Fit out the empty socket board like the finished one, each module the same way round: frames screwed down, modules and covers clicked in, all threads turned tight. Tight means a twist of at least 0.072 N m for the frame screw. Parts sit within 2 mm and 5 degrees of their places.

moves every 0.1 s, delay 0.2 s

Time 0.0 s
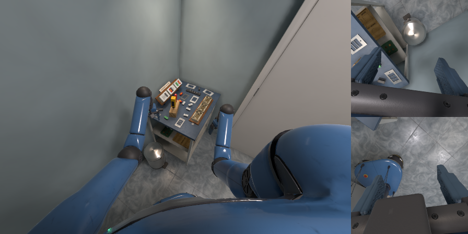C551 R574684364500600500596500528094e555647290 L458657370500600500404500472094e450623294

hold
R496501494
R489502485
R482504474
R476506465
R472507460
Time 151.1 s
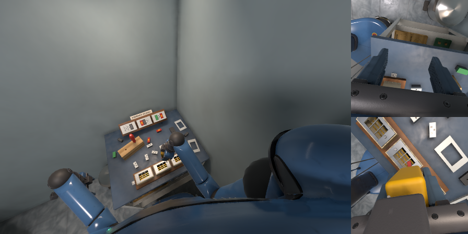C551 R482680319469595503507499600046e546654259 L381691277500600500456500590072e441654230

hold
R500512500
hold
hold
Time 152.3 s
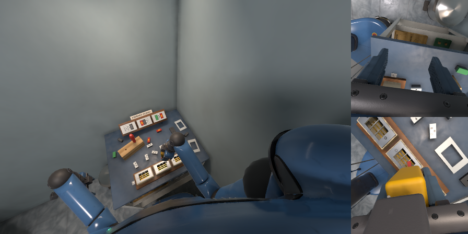C551 R482681319466594503507499600046e547654258 L381691277500600500456500590072e441654230

hold
hold
hold
hold
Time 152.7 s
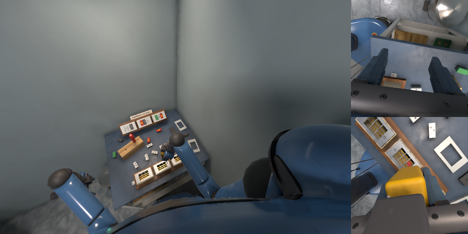C551 R482681319467594503507499600046e547654258 L381691277500600500456500590072e441654230

hold
hold
hold
hold
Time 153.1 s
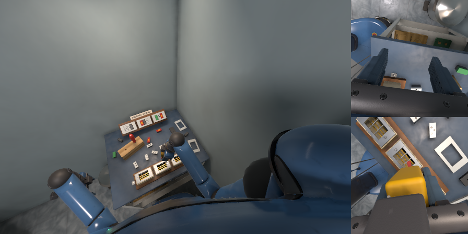C551 R482681319467594503507499600046e547654258 L381691277500600500456500590072e441654230

hold
hold
hold
hold
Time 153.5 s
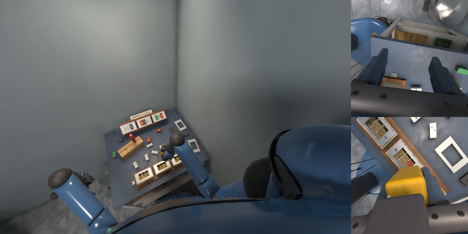C551 R482681318467594503507500600046e547654258 L381691277500600500456500590072e441654230

hold
hold
hold
hold
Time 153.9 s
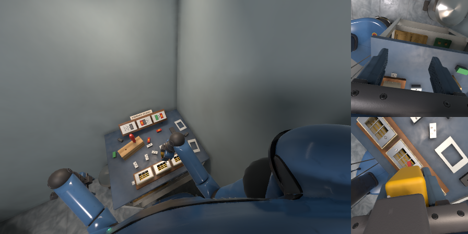C551 R482681319467594503507499600046e547654258 L381691277500600500456500590072e441654230

hold
hold
hold
hold
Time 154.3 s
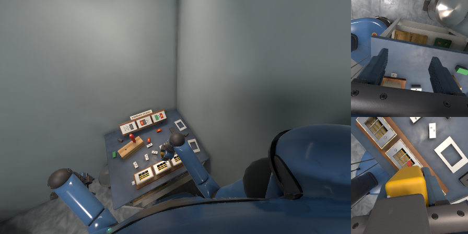C551 R482681319467594503507499600046e547654258 L381691277500600500456500590072e441654230

hold
hold
hold
hold
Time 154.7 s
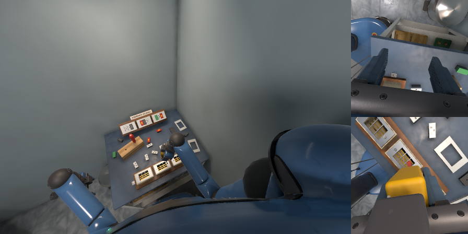C551 R482681319467594503507499600046e547654258 L381691277500600500456500590072e441654230

hold
hold
hold
hold
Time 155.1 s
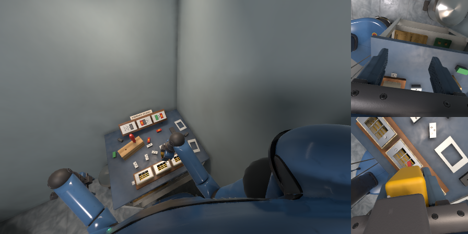C551 R482681319467594503507499600046e547654258 L381691277500600500456500590072e441654230

hold
hold
hold
hold
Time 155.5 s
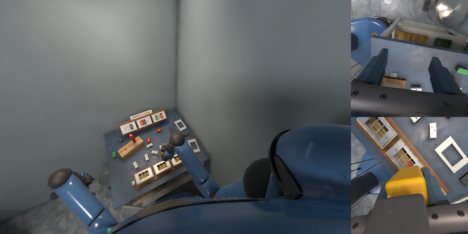C551 R482681318467594503507500600046e547654258 L381691277500600500456500590072e441654230

hold
hold
hold
hold
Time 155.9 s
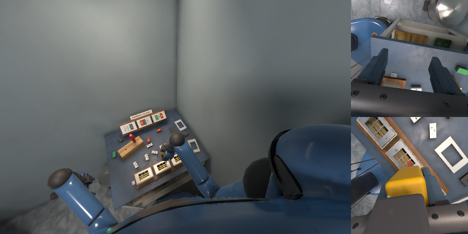C551 R482681319467594503507499600046e547654258 L381691277500600500456500590072e441654230

R501512499499500499500
hold
hold
hold
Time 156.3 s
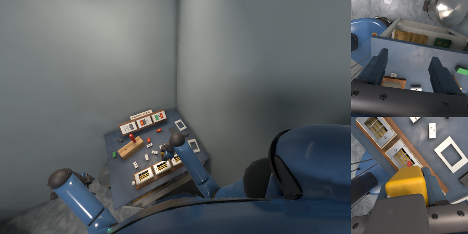C551 R482681319467594503507499600046e547654258 L381691277500600500456500590072e441654230

hold
hold
hold
R500512500
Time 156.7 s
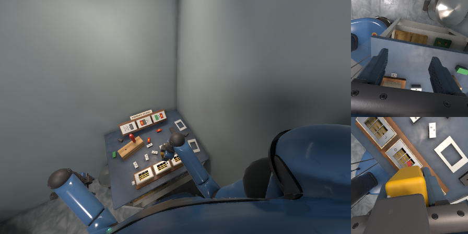C551 R482681319467594503507499600046e547654258 L381691277500600500456500590072e441654230

hold
hold
hold
hold
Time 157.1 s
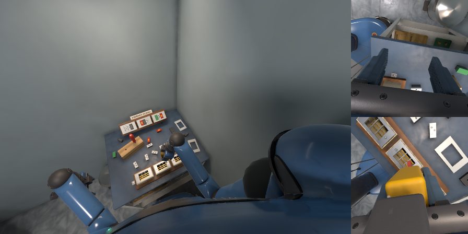C551 R482681319467594503507499600046e547654258 L381691277500600500456500590072e441654230

hold
hold
hold
hold
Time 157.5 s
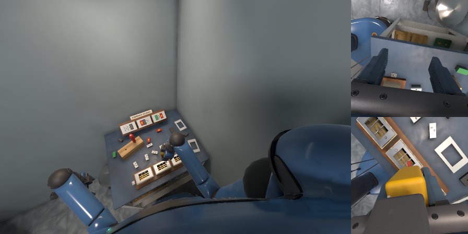C551 R482681319467594503507499600046e547654258 L381691277500600500456500590072e441654230

hold
hold
hold
hold
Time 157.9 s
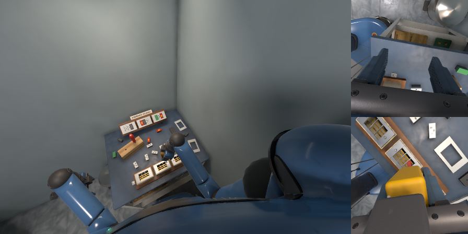C551 R482681319467594504507499600046e547654258 L381691277500600500456500590072e441654230

hold
hold
R500505499499496500500
R500498499499493500500
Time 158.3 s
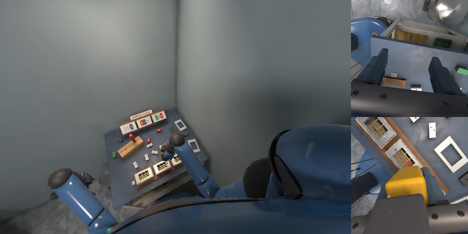C551 R482681319467594503507499600046e547654258 L381691277500600500456500590072e441654230

R500494500499495499500
R500491500
R502492502500503500500
R503494505500506501500
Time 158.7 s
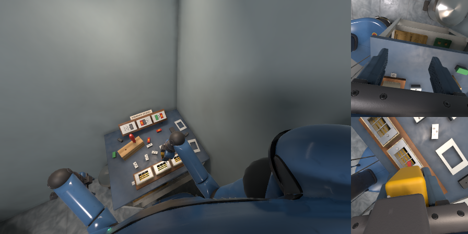C551 R482679317468595500501500600046e546654258 L381690276500600500456500590072e441654228

R503496504500505500500
R502498502
R501499501500501500500
hold
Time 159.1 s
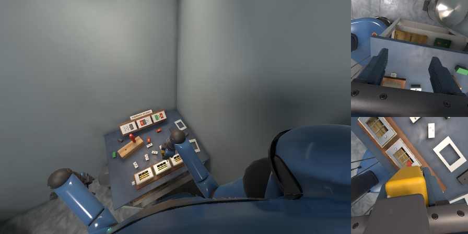C551 R483677319468595502507500600046e545654260 L381690277500600500456500590072e441654229

R500499500
hold
R500499499
R498501496
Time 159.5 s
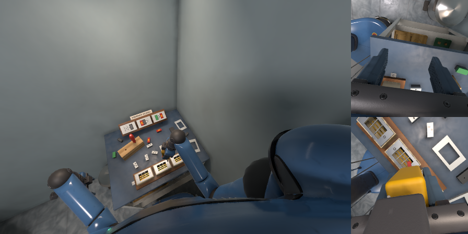C551 R483677319468595502507500600046e546654259 L381691277500600500456500590072e441654229

R496502494
R497502495
R499502498
R500504499
